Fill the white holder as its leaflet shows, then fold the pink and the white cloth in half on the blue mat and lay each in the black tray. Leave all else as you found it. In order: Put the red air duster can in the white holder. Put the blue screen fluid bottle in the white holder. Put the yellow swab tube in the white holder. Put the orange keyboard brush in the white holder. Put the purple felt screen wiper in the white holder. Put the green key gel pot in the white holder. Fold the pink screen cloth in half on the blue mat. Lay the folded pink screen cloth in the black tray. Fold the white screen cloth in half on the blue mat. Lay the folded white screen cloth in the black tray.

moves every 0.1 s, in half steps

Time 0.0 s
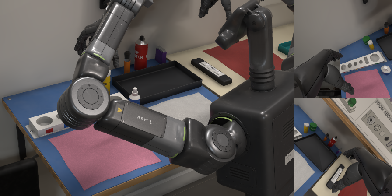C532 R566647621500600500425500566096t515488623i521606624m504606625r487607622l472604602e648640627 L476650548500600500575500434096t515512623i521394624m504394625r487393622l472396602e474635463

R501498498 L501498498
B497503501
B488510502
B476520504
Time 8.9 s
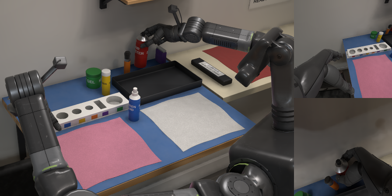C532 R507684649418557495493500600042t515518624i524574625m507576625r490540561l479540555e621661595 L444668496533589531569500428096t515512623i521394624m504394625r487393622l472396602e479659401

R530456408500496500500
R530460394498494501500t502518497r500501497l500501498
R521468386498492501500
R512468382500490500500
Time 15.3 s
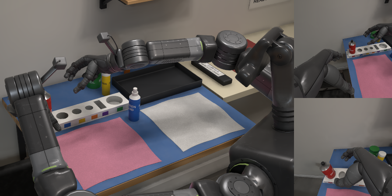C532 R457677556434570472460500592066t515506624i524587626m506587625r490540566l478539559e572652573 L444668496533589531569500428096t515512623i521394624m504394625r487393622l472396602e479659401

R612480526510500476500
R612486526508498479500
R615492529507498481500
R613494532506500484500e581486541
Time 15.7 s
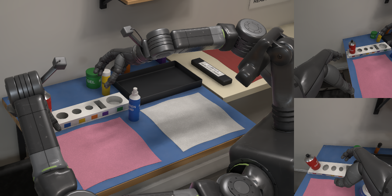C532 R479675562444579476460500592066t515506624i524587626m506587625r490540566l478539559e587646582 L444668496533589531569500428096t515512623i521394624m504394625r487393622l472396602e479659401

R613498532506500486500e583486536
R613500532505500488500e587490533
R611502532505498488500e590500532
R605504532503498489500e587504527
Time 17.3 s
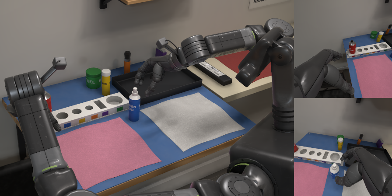C532 R507687569454587480460500592052t515513624i524579626m506581625r490540566l478539559e611648592 L444668496533589531569500428096t515512623i521394624m504394625r487393622l472396602e479659401

R475548486t500504500
R478546488t500509499i500494499m500496499r500500499
R480538489t500501500i500500499m500499500r500500501
R490524495i500501500r500500501
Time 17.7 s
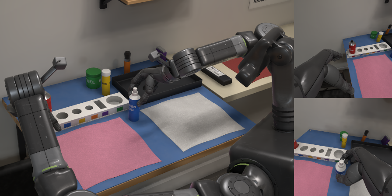C532 R502696567454587480460500592044t515518624i524576625m506577625r490540566l478539559e605652591 L444668496533589531569500428096t515512623i521394624m504394625r487393622l472396602e479659401

R498510499
hold
hold
R502496499
Rt500505500i500495500m500495500
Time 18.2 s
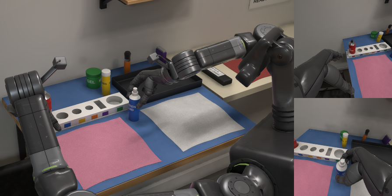C532 R502697567454587480460500592046t515516624i524577625m506577625r490540566l478539559e604653591 L444668496533589531569500428096t515512623i521394624m504394625r487393622l472396602e479659401

R502498499
Rt500505500i500495500m500495500
R502500499t500504500i500495500m500495500
Rt500504500i500495500m500495500
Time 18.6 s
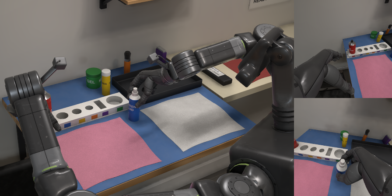C532 R502697567454587480460500592033t515522624i524570626m506571626r490540566l478539559e604653591 L444668496533589531569500428096t515512623i521394624m504394625r487393622l472396602e479659401

Rt500504500i500495500m500495500
Rt499500500i500494500m501500500
Rt500504499i500498499m500498499r500500499
Rt500512498i499496499m500495498r500500497l500501498
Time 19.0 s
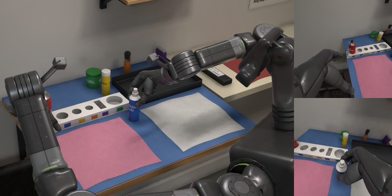C532 R502697567454587480460500592031t515522624i524568626m506569625r490540566l478539559e604653591 L444668496533589531569500428096t515512623i521394624m504394625r487393622l472396602e479659401

Rt501519496i499494498m500492497l501500497
R500488500i499492498m500492497r500500497l501501497
R498472501t501518496i499490498m500490497r500500497l501501498
R482456497r500500497l501501498e482476488
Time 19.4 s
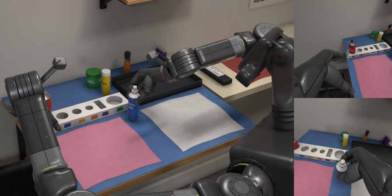C532 R501694567454587480460500592028t515524625i524567626m507568625r490540562l479540556e604652591 L444668496533589531569500428096t515512623i521394624m504394625r487393622l472396602e479659401

R460452493t502517495r500500497l500500498e461474480
R432452486502500499500t502518495r500500497l500500498e437476470
R410450482e419478459
R396454478r500501497l500501498e408480447
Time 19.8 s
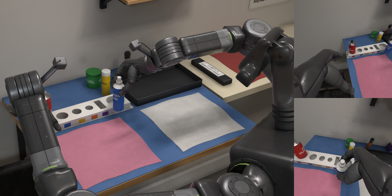C532 R486685564455587480460500592028t515524624i524567626m507568625r490540559l479540553e593647585 L444668496533589531569500428096t515512623i521394624m504394625r487393622l472396602e479659401

R390462478e406488440
R388478478e402504433
R386492479i498491497r499501499l500501499e401514424
R388508480e403524418
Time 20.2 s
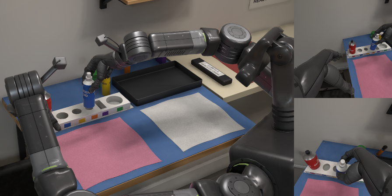C532 R463682560455587480460500592028t515524624i524567625m507568625r490541557l478542551e573646572 L444668496533589531569500428096t515512623i521394624m504394625r487393622l472396602e479659401

R393516483e409530410
R409522487t503518496r500502499e423532412
R435522490
R463520496
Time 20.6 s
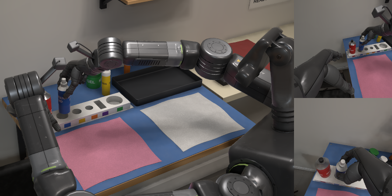C532 R446687557455587480460500592028t516524625i524567625m507568625r490543556l478542551e558652556 L444668496533589531569500428096t515512623i521394624m504394625r487393622l472396602e479659401

hold
hold
hold
hold
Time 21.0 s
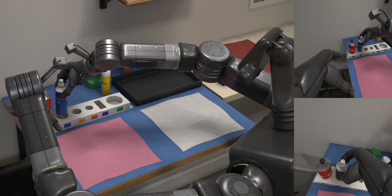C532 R445687557455587480460500592028t516524625i524567625m507567625r490543556l478542551e557653554 L444668496533589531569500428096t515512623i521394624m504394625r487393622l472396602e479659401

R502506499
R501514498501500496500t501518495m499492497
R503522497
R504526499
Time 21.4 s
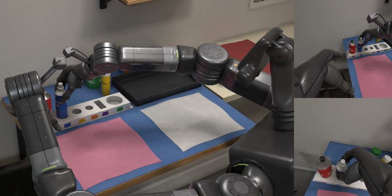C532 R445691557457588481460500592028t516524624i524567625m506568625r490543556l478542551e556654553 L444668496533589531569500428096t515512623i521394624m504394625r487393622l472396602e479659401

R504530501
R504530501
R504518501
hold
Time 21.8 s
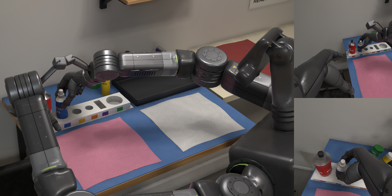C532 R445696557456588481460500592028t516524624i524567625m506568625r490543556l478542551e556657554 L444668496533589531569500428096t515512623i521394624m504394625r487393622l472396602e479659401

hold
hold
Rt500509498i500496499m500496499
R504496501t500501500i500499500m500499500
Rt500499500i500501500m500501500
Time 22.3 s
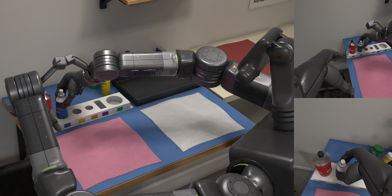C532 R445696557457588481460500592031t516522625i524568626m506568626r490543556l478542551e556657554 L444668496533589531569500428096t515512623i521394624m504394625r487393622l472396602e479659401

Rt500499500i500502500m500502500
Rt500499500i500502500m500502500
Rt500498500i500503500m500503500
Rt500493500i500508500m500508500r500498503l500498502
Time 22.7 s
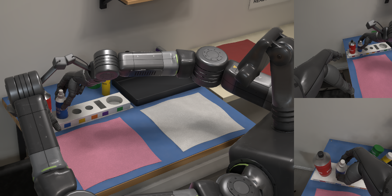C532 R445696557456588481460500592036t516520625i524571626m506572626r490543556l478542551e556657554 L444668496533589531569500428096t515512623i521394624m504394625r487393622l472396602e479659401

Rt500491500i500511500m500511500r500499503l500499503
Rr500498506l501498505
Rt499497500r500500504l500500504
Rr500499502l500500503
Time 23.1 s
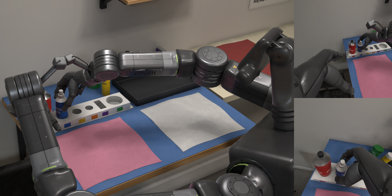C532 R445696557456588481460500592054t515512625i524581626m506582626r490541562l478540556e556657554 L444668496533589531569500428096t515512623i521394624m504394625r487393622l472396602e479659401

R509486502r500500502l500500502
R518468505r500500502
R531446512r500500502
R537430514r500500502l501500501
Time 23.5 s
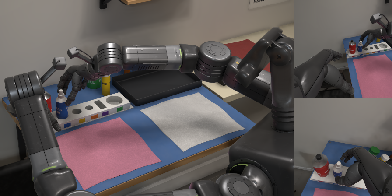C532 R449689558456588481460500592054t515512625i524581626m506582626r490541564l478540558e558654557 L444668496533589531569500428096t515512623i521394624m504394625r487393622l472396602e479659401

R540430517
R538444518500502500500
R546458528r500499501l500499501
R560468541500506500500
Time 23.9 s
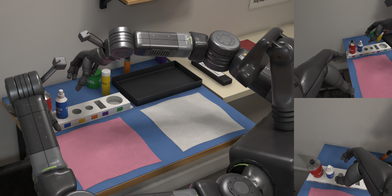C532 R457679563456588482461500592054t515512625i524581626m506582626r490540566l479539559e564649563 L444668496533589531569500428096t515512623i521394624m504394625r487393622l472396602e479659401

R572474554498510501500
R577482559499514502500e564486556
R574490568499514502500e561490551
R569500580501512502500e564500550
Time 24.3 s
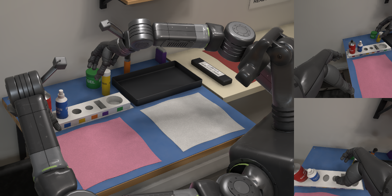C532 R471676576453587485470500595054t515512625i524581626m506582626r490540566l478539560e577646575 L444668496533589531569500428096t515512623i521394624m504394625r487393622l472396602e479659401

R562508592500510500500e557514546
R557514598500508500500e553516541
R549518598500506500500e550522536
R544518594500504500500e544520529
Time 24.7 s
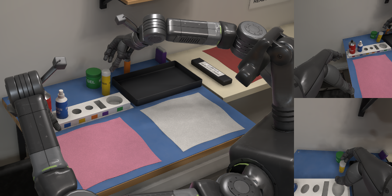C532 R481679594452587488475500597054t515512625i524581626m506582626r490540566l478539560e588648583 L444668496533589531569500428096t515512623i521394624m504394625r487393622l472396602e479659401

R534522582500504500500e531524522
R522520560e520516513
R512516534
hold
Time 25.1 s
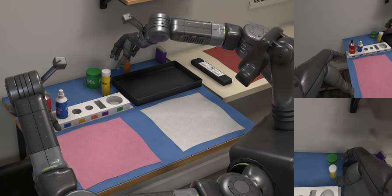C532 R485683605452587488476500597054t515512625i524581626m506582626r490540566l478539560e593651587 L444668496533589531569500428096t515512623i521394624m504394625r487393622l472396602e479659401

R503500503500502500500
hold
hold
R493518496t500503500i500497500m500497500
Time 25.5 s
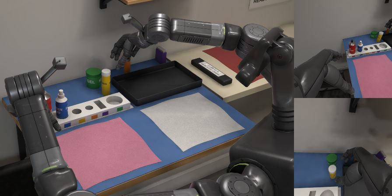C532 R484683605452587489477500597054t515512625i524581626m506582626r490540566l478539560e593652587 L444668496533589531569500428096t515512623i521394624m504394625r487393622l472396602e479659400

R481538493t500505500i500495500m500495500
R474554491499500502500i500495500m500495500
R473550493t500505500i500496500m501495500
R475548493t501510498i499495499m500495498r500500499l500500499
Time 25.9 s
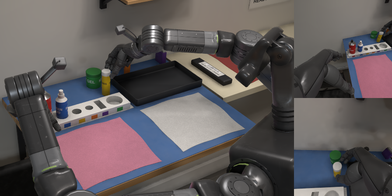C532 R479693604451586488477500597042t515518625i524575626m506575626r490540566l478539560e589656586 L444668496533589531569500428096t515512623i521394624m504394625r487393622l472396602e479659401

R479540492t500501500i500499500m500498500r500500501l501500500
R488524495t500499500
Rr500500501
R502498501
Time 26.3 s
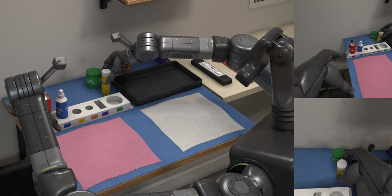C532 R476698603451586488477500597040t515520624i524575626m506574626r490540567l479539560e586660585 L444668496533589531569500428096t515512623i521394624m504394625r487393622l472396602e479659401

hold
hold
R502498499t500505500i500494500m500494500
R502500499
Rt500505500i500494500m500494500
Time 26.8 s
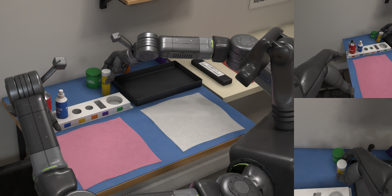C532 R476698603451586488477500597032t515523624i524570626m506570626r490540566l479539560e586660585 L444668496533589531569500428096t515512623i521394624m504394625r487393622l472396602e479659401

Rt500504500i500494500m500494500
Rt500504500i500494500m500494500
Rt500504500i500494500m500494500
Rt500503499i500498499m500498499
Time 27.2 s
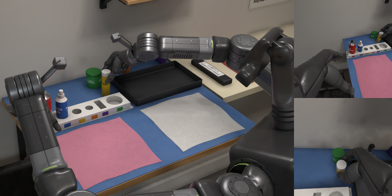C532 R476698603451586488477500597024t515525625i524564626m506564626r490540566l479539560e586660585 L444668496533589531569500428096t515512623i521394624m504394625r487393622l472396602e479659401

Rt500510497i499496498m500496497r500500498l500500498
Rt501517495i499494497m500493496r500500497l500500497
R502494499t501519495i499492498m500492497r500500497
R501478498t502517495r500500497l501500497
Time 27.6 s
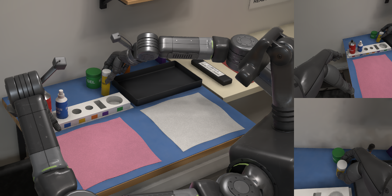C532 R476698603451586488477500597022t515527624i524564625m506564625r490540564l479539557e586660585 L444668496533589531569500428096t515512623i521394624m504394625r487393622l472396602e479659401

R497460490m499491497r500500497e493480491
R487446470r500500497l501501498e480470483
R475442449t501516496r500500497l500500498e467468472
R464442425e453466461
